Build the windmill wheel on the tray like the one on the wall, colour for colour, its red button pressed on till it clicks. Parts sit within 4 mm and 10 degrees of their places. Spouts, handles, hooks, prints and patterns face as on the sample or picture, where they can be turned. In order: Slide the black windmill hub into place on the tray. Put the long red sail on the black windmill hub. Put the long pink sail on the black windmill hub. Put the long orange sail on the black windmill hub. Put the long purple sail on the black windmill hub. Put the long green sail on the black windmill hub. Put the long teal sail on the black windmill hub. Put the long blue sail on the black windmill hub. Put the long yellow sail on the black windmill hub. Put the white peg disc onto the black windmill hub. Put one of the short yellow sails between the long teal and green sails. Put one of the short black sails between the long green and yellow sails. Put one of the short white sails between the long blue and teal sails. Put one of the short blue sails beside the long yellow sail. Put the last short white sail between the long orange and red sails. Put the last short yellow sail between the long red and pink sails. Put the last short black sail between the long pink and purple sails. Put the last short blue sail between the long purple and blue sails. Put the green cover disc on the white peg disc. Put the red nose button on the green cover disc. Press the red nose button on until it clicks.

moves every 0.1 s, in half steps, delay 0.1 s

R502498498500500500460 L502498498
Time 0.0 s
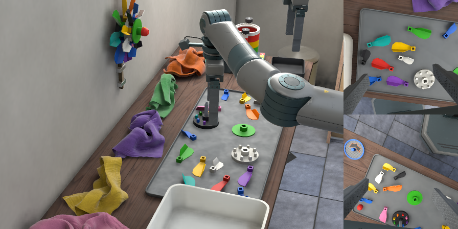C531 R597691687500600500497500400128e660651736 L526711606500600500503500600128e562658530

R492504496500502500460 L507498488
R474514495500506500460e480496497 L512498471
R447528491500520500460e460490492 L525498441
R421542488502542502460e439494489 L537498406
R401554485502562502472e425488484 L547498377e495492366
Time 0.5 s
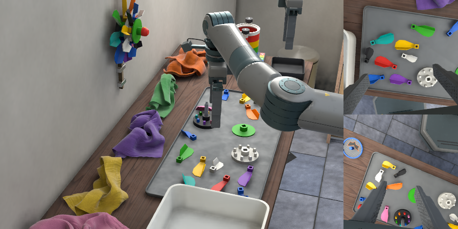C531 R592694686500600500491500400046e657650735 L529711601500600500503500600128e561659526

R389562484500580502500e419480478 L555498363e504482352
R383566484500590502500e414470471 L558498357e512482349
R381570484500596502500e410470467 L560498357
R381572486500600502500e404486465 L560500355
R379574486500600502500e400494461 L560498355
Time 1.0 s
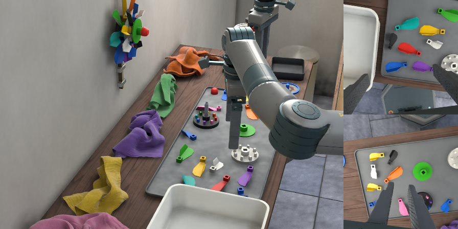C531 R569707683501600500438501421028e641646731 L539711574499600500503500600128e562656496

R381574484500602504500 L560498355
R381576486502602504500e395514456 L560498355
R385576486502600504500e397522453 L560498355
R389580486500596502500e399524449 L560500355
R397580487500584502500 L558500355
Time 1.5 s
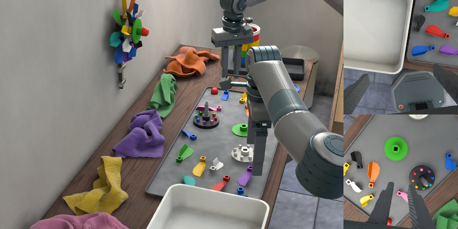C531 R544723681501600500402501480028e620646722 L550711545499600500503500600128e571658466

R407578489500572504500 L558500357
R427568490502552504500 L551498375
R450558493502532504500 L541498404
R472540498 L527498438
R488522501500506502500
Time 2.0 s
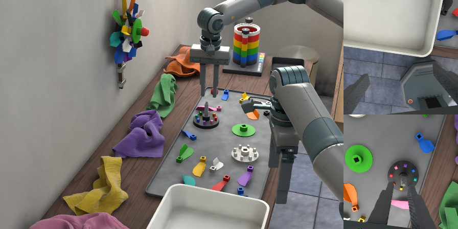C531 R528738678501600500402501521028e605651713 L560711520499600500503500600128e586661442

R496508500 L509498487
hold
hold
hold
hold
hold
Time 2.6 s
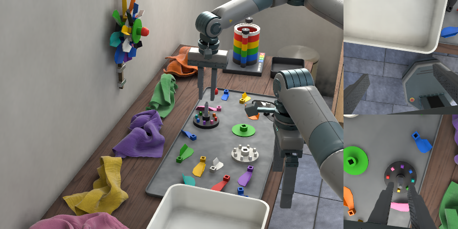C531 R527740678500600500403500523028e603652712 L561711517500600500503500600128e589661439

R504496500
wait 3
R504510500
R504526500
R504542500
R502548500
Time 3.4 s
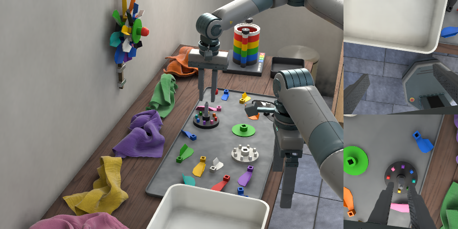C531 R528742679500600500403500523028e603653713 L561711517500600500503500600128e589661439

R500542500
R502532500
R502518498
R502508498
hold
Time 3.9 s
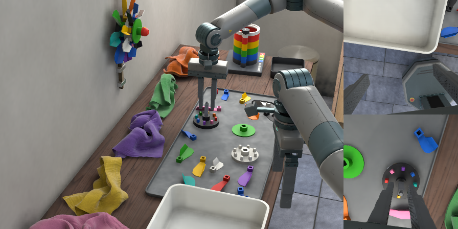C531 R528749679500600500403500523028e602657713 L561711517500600500503500600128e589661439

hold
R502498500500500500471
hold
hold
hold
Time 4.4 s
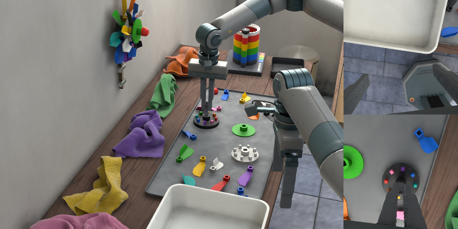C531 R528750679500600500403500523011e602657712 L561711517500600500503500600128e589661439

R504496500
R514492499500494500500
R524490499500488500500e512490507
R530494498500486500500
R528500498500486500500
R520502499
hold
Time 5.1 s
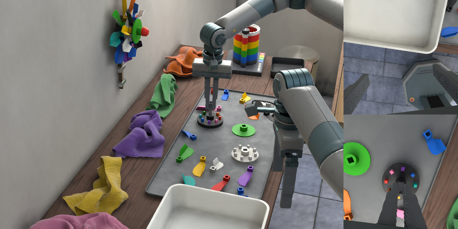C531 R531749678500600500401500516011e605656714 L561711517500600500503500600128e589661439

hold
hold
R504498498500500500519
hold
hold
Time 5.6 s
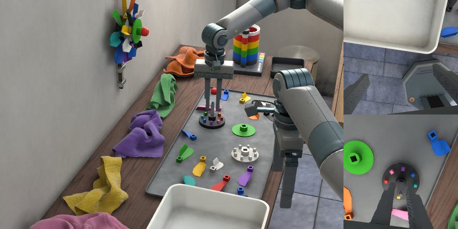C531 R533750678500600500401500514030e605656715 L561711517500600500503500600128e589661439

hold
R500492500
R500462500
R502430496
R504418472
R507428442500502500500
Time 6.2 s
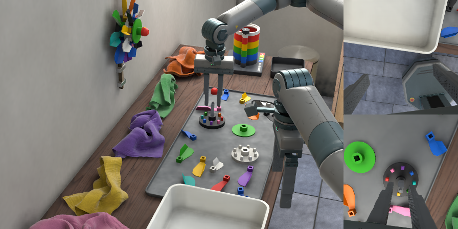C531 R533742678500600500401500514030e606653715 L561711517500600500503500600128e589661439

R509450397500508500500e464464460
R509470361500514500497e447460441 L502498498
R509484337500518500500
R511490327500522500500
R513494323500524500500
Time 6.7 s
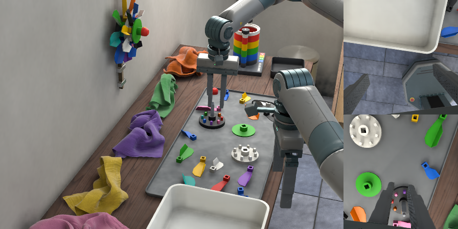C531 R534735655500600501402500522027e600646707 L561711517500600500503500600128e589661439

R515498323498524500500e422476396
R513504325498524500500
R513514327498524500500
R513528329498524500500
R513546335498522500500e429512372
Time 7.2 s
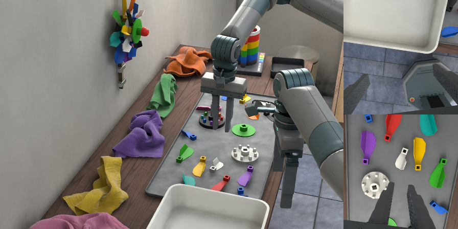C531 R536736619500600501408500538027e584641687 L561711517500600500503500600128e589661439

R512570355498520500500
R510588383498516502500
R508590423498512502500
R504576458
R503550484
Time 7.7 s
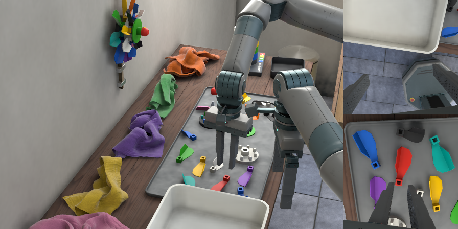C531 R537751594500600501413500549027e572647664 L561711517500600500503500600128e589661439

hold
hold
hold
R502498500500500500500
hold
R502506502
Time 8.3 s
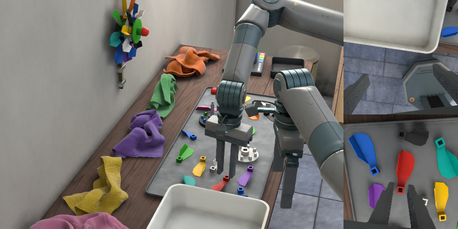C531 R537756592500600500413500550027e570651661 L561711517500600500503500600128e589661439

R500520502
R500528502
R500528502
R502520502
hold
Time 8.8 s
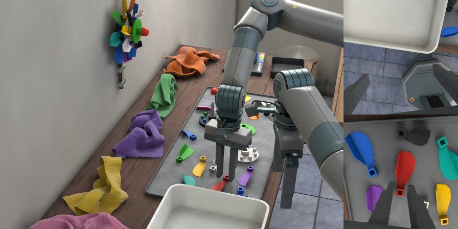C531 R537760592500600500413500550027e569653661 L561711517500600500503500600128e589661439

R502504500500502500473
hold
hold
R502498502
R502488508500498500500
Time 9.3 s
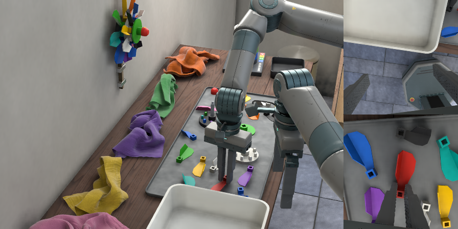C531 R537762592500600500414500550015e569654661 L561711517500600500503500600128e589661439

R505466518500496500500
R508450546500480500500e520470543
R515444585500452500500e536468580
R521450623500422500500e550480611
R524462649500398500500e563494633
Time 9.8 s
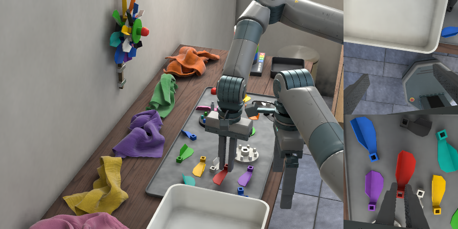C531 R538754601500600500407500536015e572650667 L561711517500600500503500600128e589661439

R525476661500384498500
R527486663500378498500e580548648
R527492663502376498500e586572646
R527496659502380500500
R524498657502382500500
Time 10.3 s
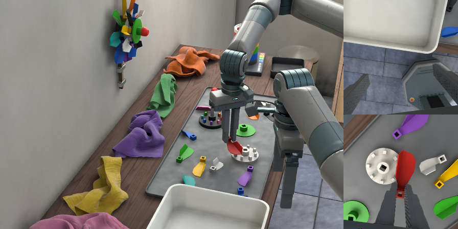C531 R543750633500600499410500457015e587654696 L561711517500600500503500600128e589661439

R524500653502384500500
R524502649502386500500
R524504645502396500500e588516571
R521506637502412500500
R518508611502440500500
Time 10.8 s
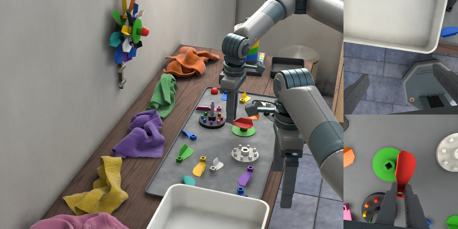C531 R548751666500600500472500404015e611662720 L561711517500600500503500600128e589661439

R514510581
R508508546502486500500
R505504522
hold
hold
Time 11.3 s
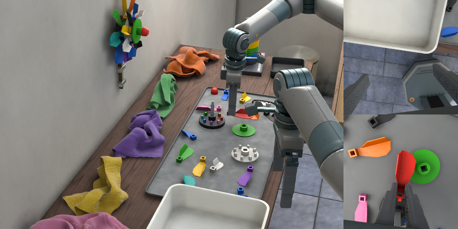C531 R549753677500600500486500401015e617664724 L561710517500600500503500600128e589661439

hold
R486498499
R470498500500498500500
R464504498
R468508498
R482510499
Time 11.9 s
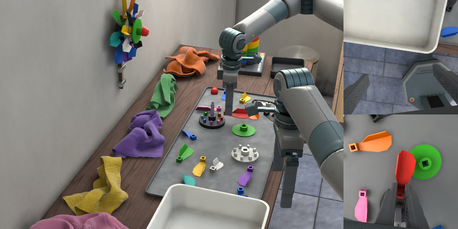C531 R546753677500600500487500401015e614664723 L561710517500600500503500600128e589661439

hold
R498506500
R502508500
R502514498
R502518498
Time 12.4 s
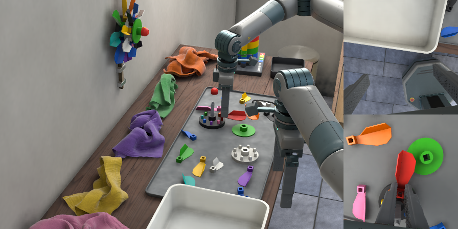C531 R543755677500600500487500401015e612665721 L561710517500600500503500600128e589661439

R502516500
R502512500
R502506500
hold
hold
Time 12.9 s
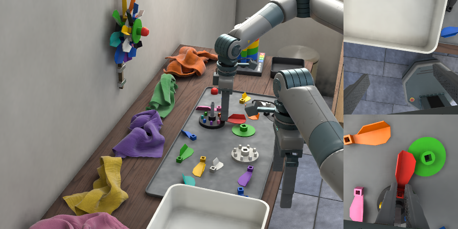C531 R543758677500600500487500401015e612666721 L561711517500600500503500600128e589661439

hold
R502498500500500500510
R502498500500500500503
R502496500
R502482498
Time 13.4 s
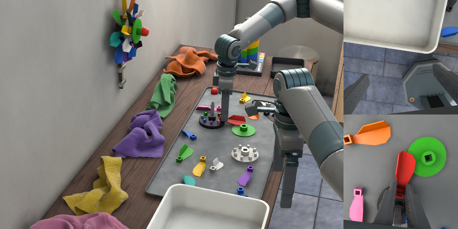C531 R543759677500600500487500401018e612666721 L561711517500600500503500600128e589661439

R500466500
R499452512e506478502
R494446530
R487458565500498500500
R479474595500498500509
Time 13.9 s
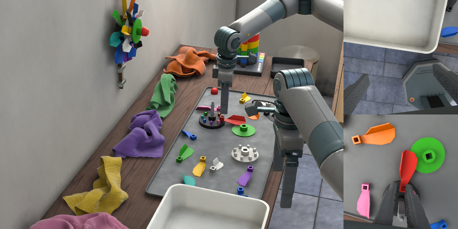C531 R542751680500600500487500401018e613664722 L561710517500600500503500600128e589661439

R478500607500498500500
R479520601500498500500
R486534571
R492536542
R497528518
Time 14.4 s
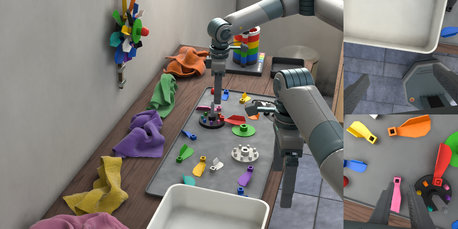C531 R538753698501600500488500401027e617666725 L561711518500600500503500600128e589661439

hold
hold
hold
hold
R502510498e492498494
R502522498 Le500498500
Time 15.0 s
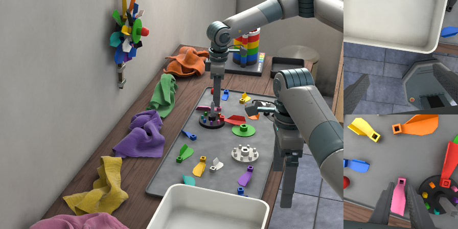C531 R538756700500600500488500401027e617668725 L561710517500600500503500600128e589661439

R502528498
R502522500
R502514500
R502506500500500500473
R502502498
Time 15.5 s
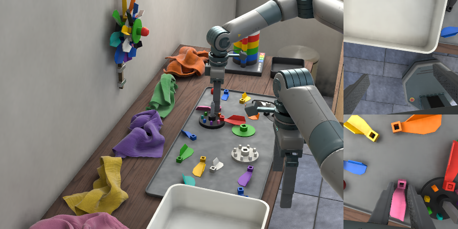C531 R538761700500600500488500401027e616668724 L561711517500600500503500600128e589661439

hold
hold
R502496498500502500500
R504476494500516500500
R505456490500536500500
R509448483500570502500
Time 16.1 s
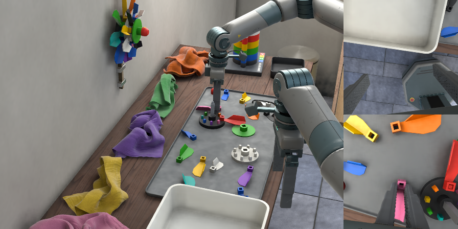C531 R538761700500600500486500401015e616668724 L561711517500600500503500600128e589661439

R515454479500600500500
R519464473500622500500
R520474471500632500500e504482500
R520482467500636500500
R520488465500636500500
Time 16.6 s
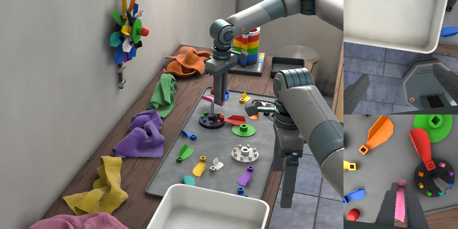C531 R540753696500600500428500431015e618665725 L561711517500600500503500600128e589661439

R522492465498636500500
R522494465498636500500e498492498
R522496465500638500500e498492498
R522496463500638500500e496488496
R518498461500638500500
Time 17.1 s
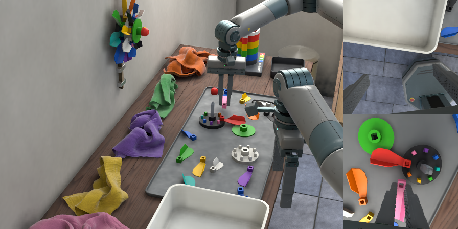C531 R544751689500600500402500519015e619663725 L561710517500600500503500600128e589661439

R516498459500638500500
R512498459500636500500
R506498460500636500500e477490485
R500498460500638500500e475488483
R492496460500640502500e471484480
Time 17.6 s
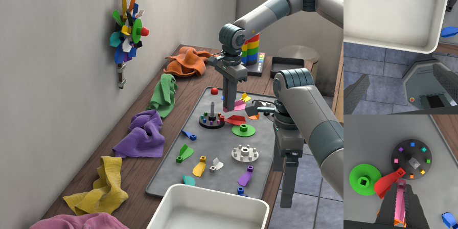C531 R547751681500600500460500592015e617662724 L561711517500600500503500600128e589661439

R484498461500642502500
R478498465500644500500
R472502465500634500500
R468510468500608500500
R470516470500576500500
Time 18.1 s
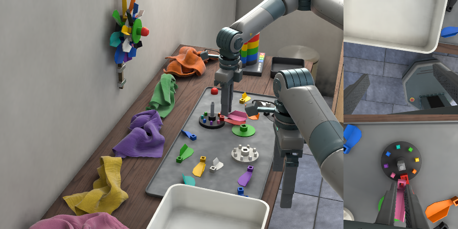C531 R543751674500600500554500584015e611659720 L561711517500600500503500600128e589661439

R479512481500544502500e471496478
Re481496485
R500500496
hold
R502498498
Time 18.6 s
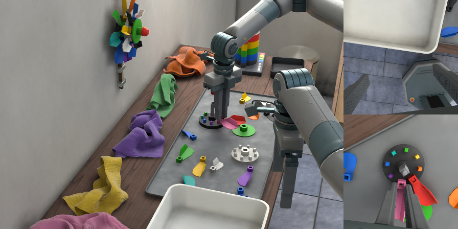C531 R539754670500600500579500561015e606659716 L561711517500600500503500600128e589661439

hold
R502500500
R502504500
R502510500
R502514500
R502518500
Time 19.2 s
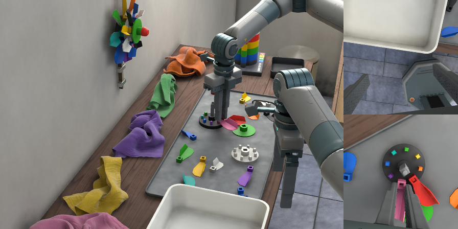C531 R539755670499600500579501561015e606660716 L561711517500600500503500600128e589661439

R502520500
hold
R502508498
hold
hold
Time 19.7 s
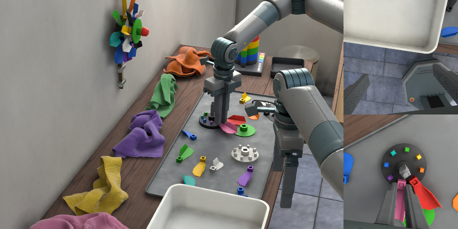C531 R539758670499600500579500561015e605661716 L561711517500600500503500600128e589661439

R502498500
hold
R502498500500500498510
R502498500500500498503
R502492500
R502478500
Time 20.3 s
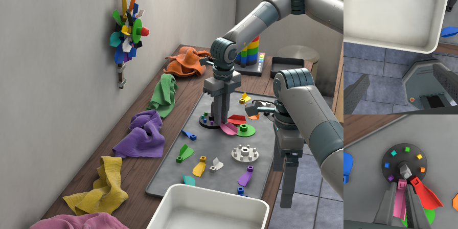C531 R539758670500600500579500561018e605661716 L561711517500600500503500600128e589661439

R506462504
R519450517500502502500
R538450538500510502500
R564460567500522500500
R587476593500536500509
